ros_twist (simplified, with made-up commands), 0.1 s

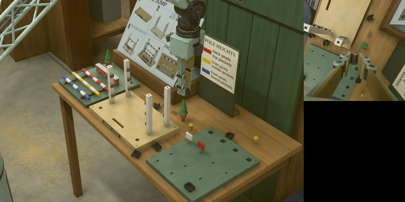R 887 -14 990, -1 3 -100, 96 28 0, 23. Camera -105 -1128 1938, 50 66 -56, 80 -60 -1

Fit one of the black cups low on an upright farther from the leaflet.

twist: {linear: {x: -0.032, y: 0.177, z: 0.137}, angular: {x: -0.16, y: -0.01, z: -0.24}}
gripper: {position: 0.000}
